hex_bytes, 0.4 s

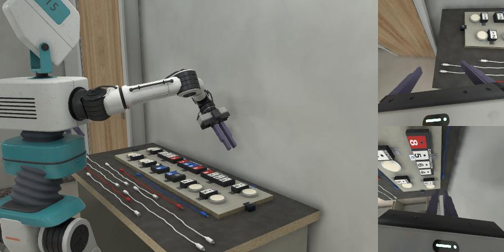R 162 388 1413, 46 73 -50, 85 -21 48, 15. L -611 410 1820, 39 82 42, 73 0 -68, 128. Base. Camera 554, -1 21 98, 100 3 0

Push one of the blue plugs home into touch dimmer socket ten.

73193DBE57B96825ADE14800800800800800800000800800800
